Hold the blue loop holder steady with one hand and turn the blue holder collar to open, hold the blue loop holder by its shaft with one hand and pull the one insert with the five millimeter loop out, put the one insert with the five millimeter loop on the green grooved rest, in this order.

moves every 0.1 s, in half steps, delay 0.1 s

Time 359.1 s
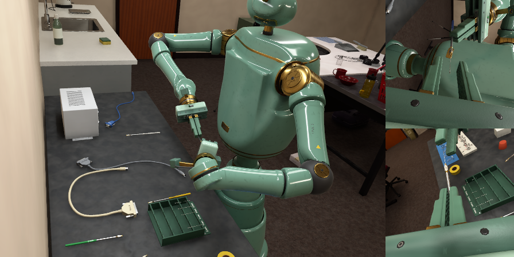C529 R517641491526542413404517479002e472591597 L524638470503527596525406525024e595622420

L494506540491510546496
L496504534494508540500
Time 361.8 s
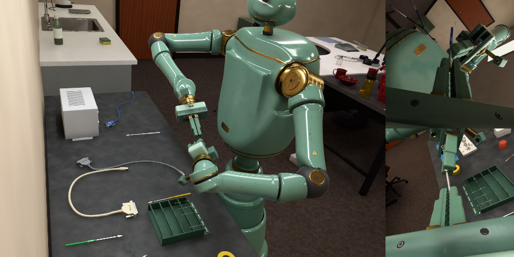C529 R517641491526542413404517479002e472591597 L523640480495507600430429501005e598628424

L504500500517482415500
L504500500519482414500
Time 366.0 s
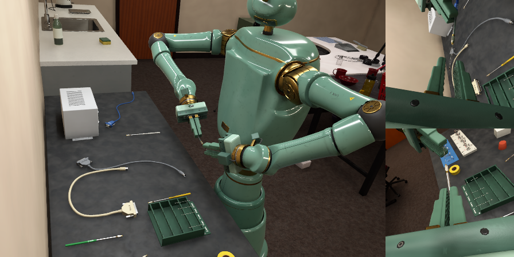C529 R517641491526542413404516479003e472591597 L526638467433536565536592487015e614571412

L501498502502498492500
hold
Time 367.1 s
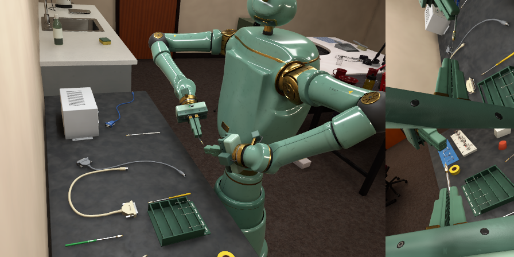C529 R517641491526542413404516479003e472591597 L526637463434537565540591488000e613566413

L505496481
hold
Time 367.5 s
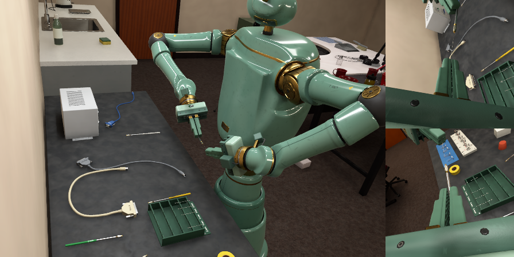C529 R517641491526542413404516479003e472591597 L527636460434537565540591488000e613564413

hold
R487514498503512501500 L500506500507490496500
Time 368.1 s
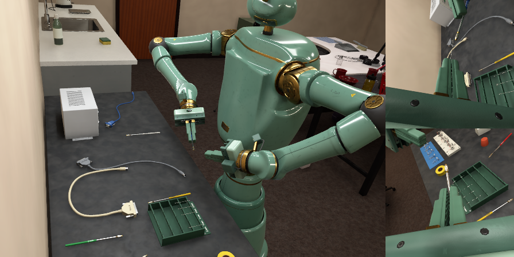C529 R510649489507547412401516501003e473598596 L527640459425533558544589507000e617571413

R457548492508540502500 L498524496522470490500
R457548492508540502500 L498522496522470490500
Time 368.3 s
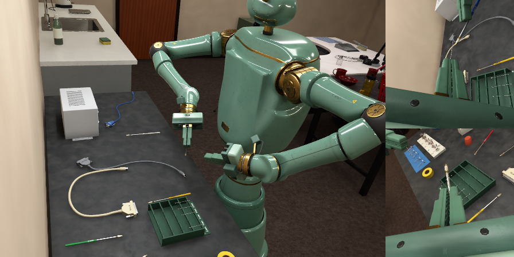C529 R506655489495549413402515515003e474604594 L526642459420531552546587519000e620575413

R458548494509540504500 L499522494523470492500
R458548494509540504500 L499524494523470492500
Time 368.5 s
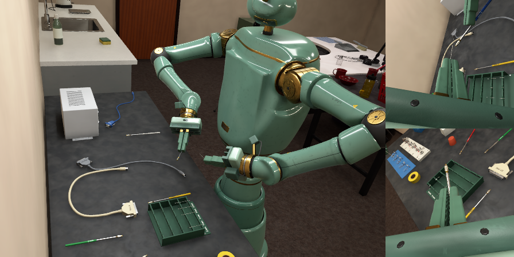C529 R501660488482552417405513529003e476609592 L526644458416529546546583531000e621579413

R459546493508538502500 L499524494523470492500
R458548494508540502500 L500526496523470492500
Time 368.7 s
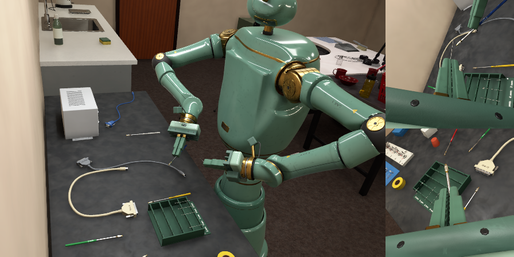C529 R497665487471554421410511542003e479614589 L526647458412528539544579543000e622582414

R457548496508540502500 L501526493522468490500
R460548497508540502500 L501528493522468490500
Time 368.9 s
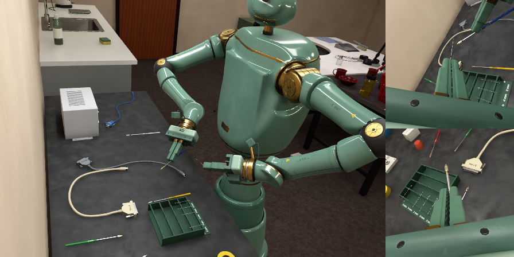C529 R492670487459556428416509554003e482619587 L526650457409528532541573554000e622586414

R460548497508540502500 L501528493523470492500
R460548497509540504500 L502530495523470492500
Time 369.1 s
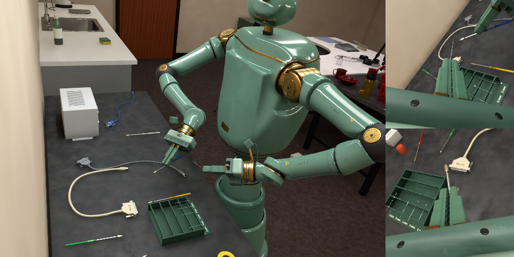C529 R488675487449558436425507566003e485624583 L526653457407529524537567564000e623589414

R461550496509538504500 L502530495523470492500
R464564497508536502500 L502530495523470492500
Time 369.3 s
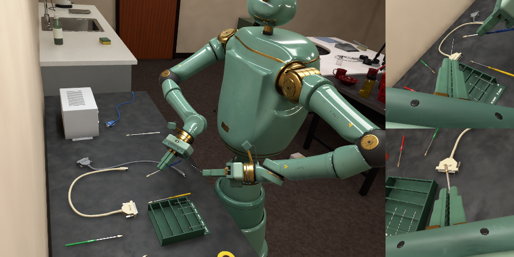C529 R484680487440559446434503575003e489628579 L526656456406530516532561573000e623594415

R469582497507534501500 L502532495523470492500
R481596499504522500500e547534460 L502534495522468490500
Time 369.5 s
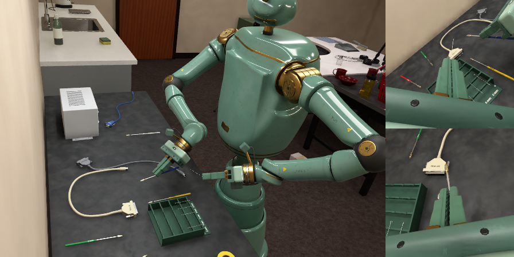C529 R480689487434560455444501583003e495633575 L526659456405531509525553581000e624598416

R495596498e538524470 L503534494522470490500
R501568502500502500500e526516481 L503534494523470492500
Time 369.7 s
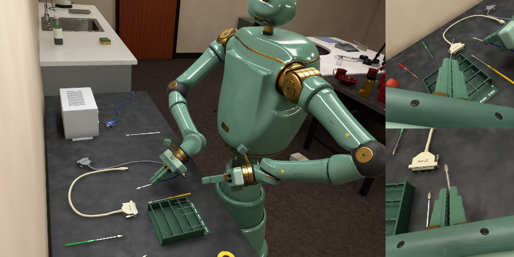C529 R479699486432560458448500585003e499635572 L526663455406534501517546587000e624603417

R503534501 L503534494523470492500
R503512501 L504536495523470492500
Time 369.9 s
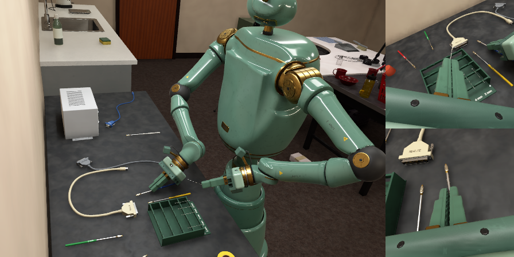C529 R480703487432560459448500585003e501636570 L526667454407537494509538592000e624607419

R500502500500498500517 L504538495522470490500
L504540495522470490500
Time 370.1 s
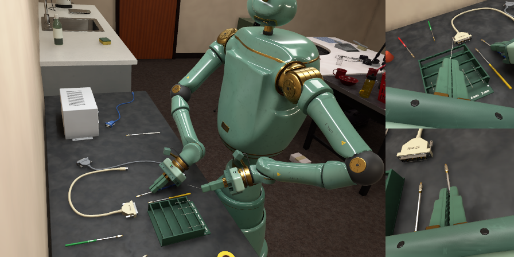C529 R480703487432560458448500585012e501636570 L527671454410541487500530595000e624612421

R500500500500500500500 L504540495523470492500
R500500500 L504540495523470492500
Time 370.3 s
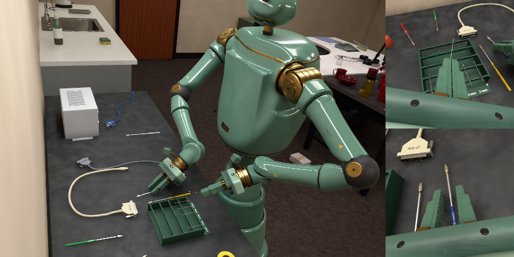C529 R480703487432560458448500585020e501636570 L527675453413545481490522597000e624616423

R501494502500500500510 L504540495523470492500
R505468509 L505538497522470490500
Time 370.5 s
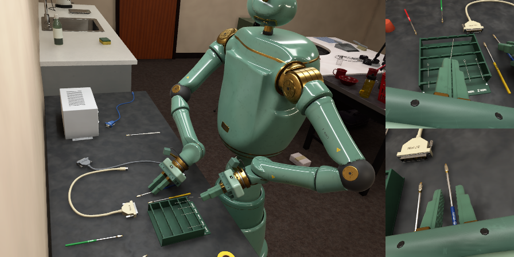C529 R480703487432560458448500585030e501636571 L527679453416549476480514597000e624621425

R509440520500500500506 L505538497522470490500
R509432541 L505536497520472491500
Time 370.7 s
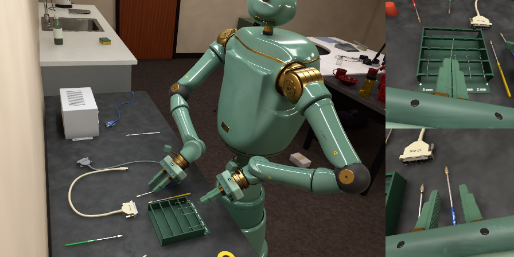C529 R481697488432560458447500585036e498636574 L528683452421554471470507595000e623624427

R505438559500500500504 L505530497518476495500
R500446566 L503516501511486496500
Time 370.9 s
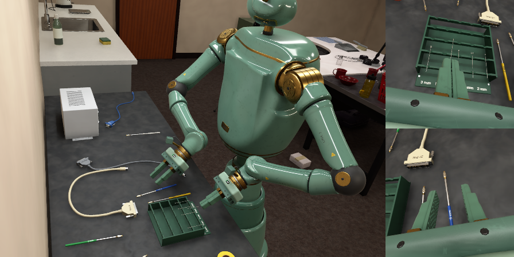C529 R482691494432560458447500585040e495635580 L528687452425558468462502593000e623627429

R500454562 L501506502
R498470538
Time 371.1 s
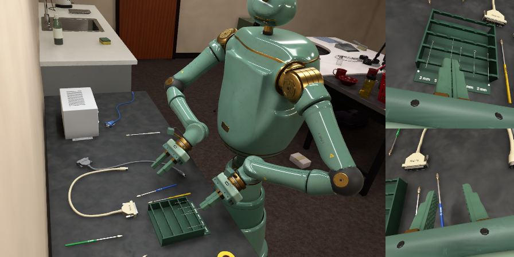C529 R482686501433561458447500585040e492634587 L528687452426559468460500592000e623628430

R499488514
hold
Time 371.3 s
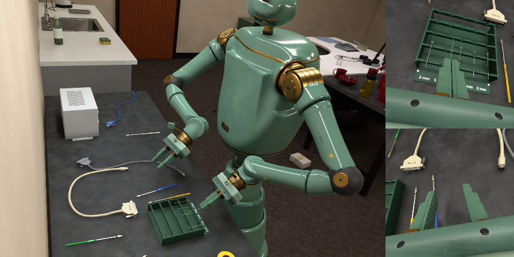C529 R482684502432560458447500585040e491634589 L528688452426559468460500592000e623628430

hold
L499514494
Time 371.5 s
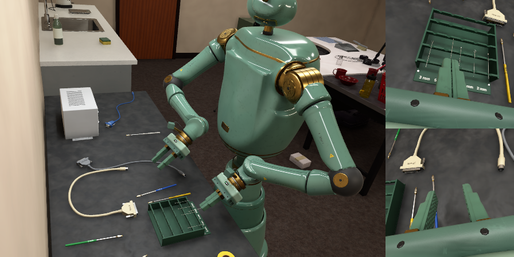C529 R482685502432560458447500585040e492634589 L528688452426559468460500592000e623628430

L498530488
L498534488
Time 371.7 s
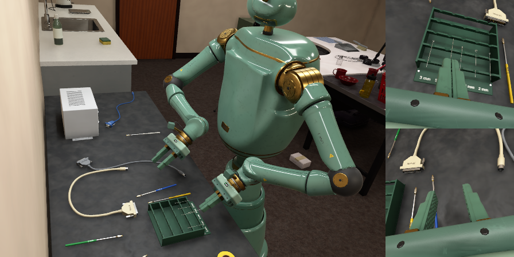C529 R482685502432560458447500585040e492634589 L528691451426559468460500592000e622629430

L500528491500502500500
L500520496
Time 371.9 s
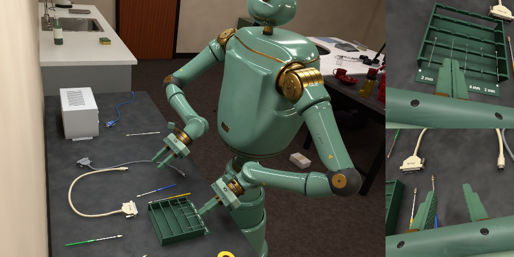C529 R482685502432560458447500585040e492634589 L528694450426559468461500592000e622630431

L501512497
L500504500
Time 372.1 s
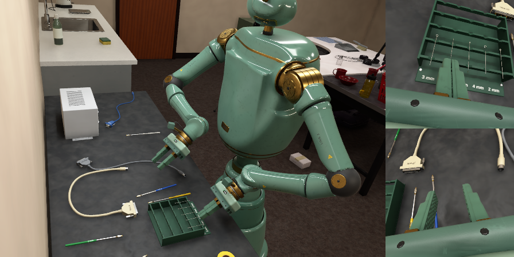C529 R482685502432560458447500585040e492634589 L528695450426559468461500592000e622630431

hold
hold
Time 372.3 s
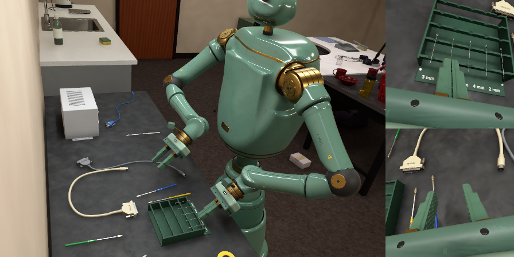C529 R482685502432560458447500585040e492634589 L528695450426559468461500592000e622630431

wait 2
L500500500
hold
L500502500
hold
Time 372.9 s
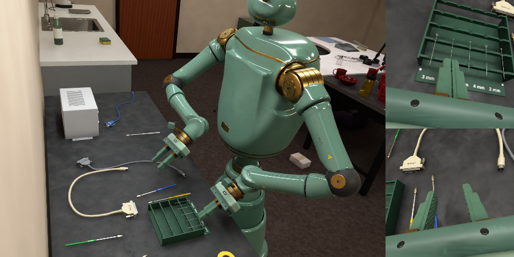C529 R482685502432560458447500585040e492634589 L528696449426559468461500592000e622630431

hold
L501500502
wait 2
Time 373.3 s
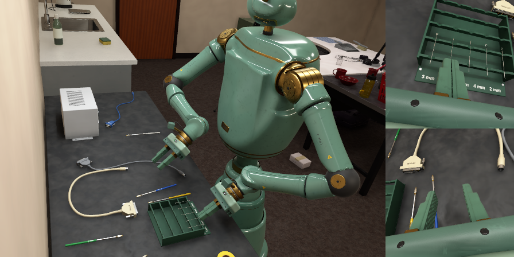C529 R482685502432560458447500585040e492634589 L528696450426559468461500592000e622630431

L500500500
hold
L500502500
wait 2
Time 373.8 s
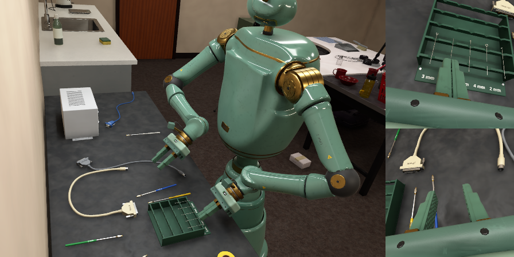C529 R482685502432560458447500585040e492634589 L528696450426559468461500592000e622631432

L500498500
hold
hold
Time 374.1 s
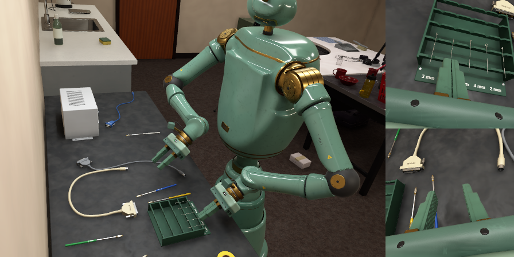C529 R482685502432560458447500585040e492634589 L528696450426559468461500592000e622630431

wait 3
L501500502
L501502502
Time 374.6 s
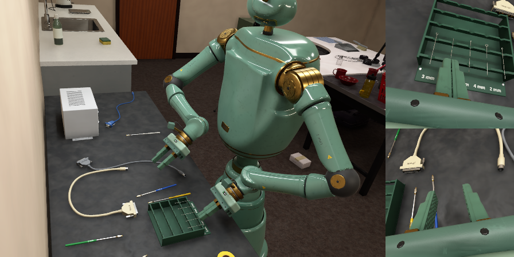C529 R482685502432560458447500585040e492634589 L528696450426559468461500592000e622630431

hold
hold
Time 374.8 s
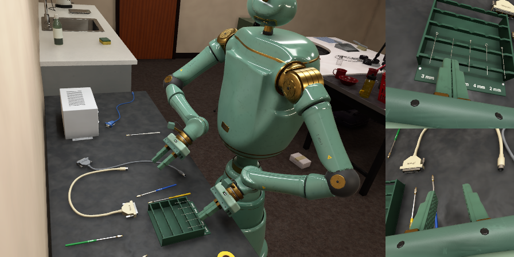C529 R482685502432560458447500585040e492634589 L528696450426559468461500592000e622631432

hold
L500502500
L501502502502500499513
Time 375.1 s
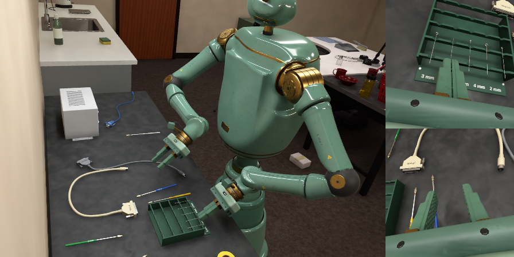C529 R482685502432560458447500585040e492634589 L528696450426559468461500592000e622631432

L501502502
hold
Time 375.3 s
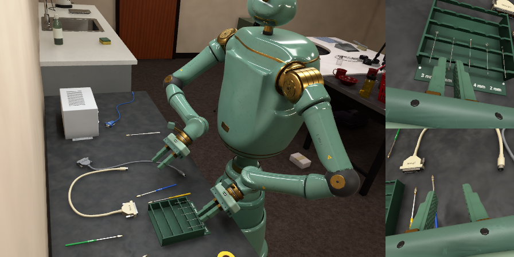C529 R482685502432560458447500585040e492634589 L528697450426559469461500592013e622631432

hold
L501496502
L511486503
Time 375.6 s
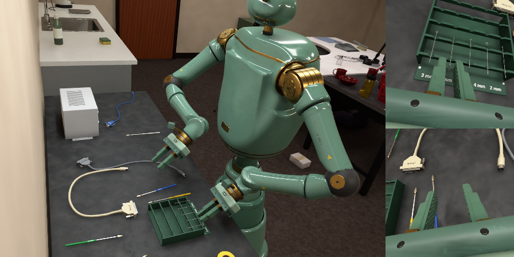C529 R482685502432560458447500585040e492634589 L528697450426559469461500592013e622631432

L523474504500500500509
L538454499
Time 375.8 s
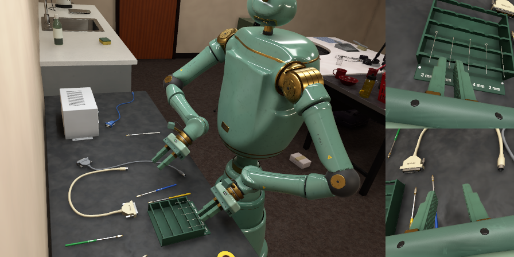C529 R482685502432560458447500585040e492634589 L529695450426559469461500592013e623628430

L551438493498500501508
L555430488
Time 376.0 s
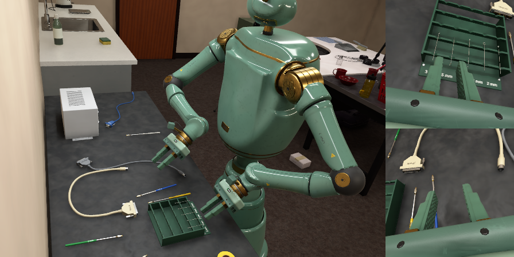C529 R482685502432560458447500585040e492634589 L534690450426559469461500592030e626622427

L550436486
L531460490500500500500
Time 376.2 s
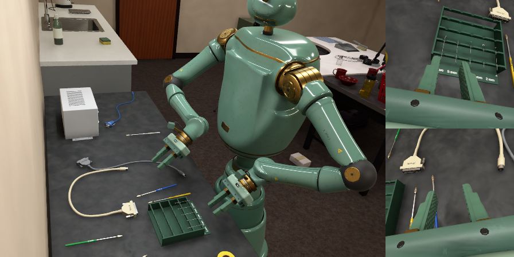C529 R482685502432560458447500585040e492634589 L540682449426559468461500592030e628613423

L511486496
hold
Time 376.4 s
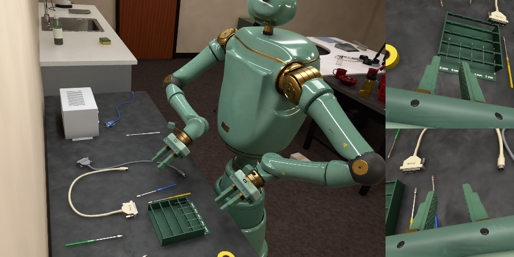C529 R482685502432560458447500585040e492634589 L542679448426559469461500592030e628610422

hold
hold
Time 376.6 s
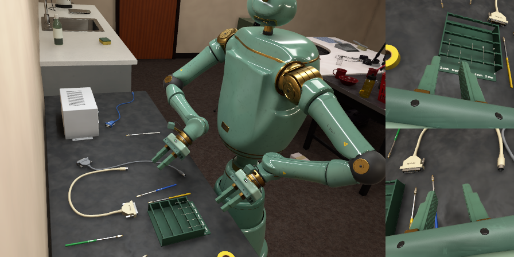C529 R482685502432560458447500585040e492634589 L542679448426559469461500592030e628610422

hold
hold
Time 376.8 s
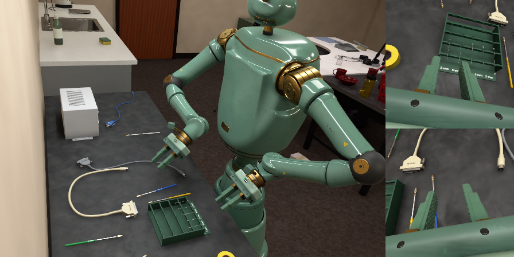C529 R482685502432560458447500585040e492634589 L542679448426559468461500592030e628610422

hold
hold
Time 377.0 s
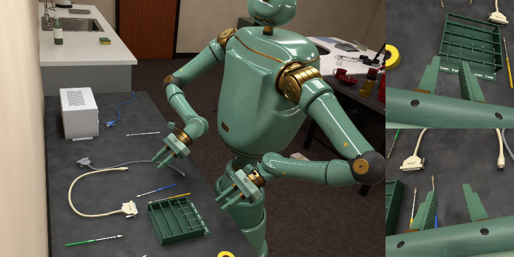C529 R482685502432560458447500585040e492634589 L542679448426559468461500592030e628610422

hold
hold
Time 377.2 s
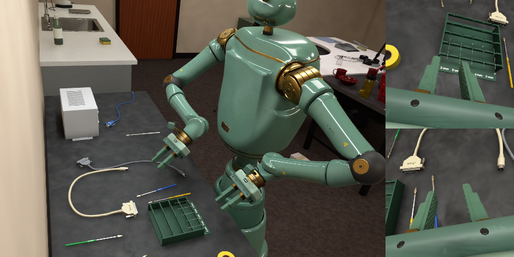C529 R482685502432560458447500585040e492634589 L542679448426559468461500592030e628610422

done
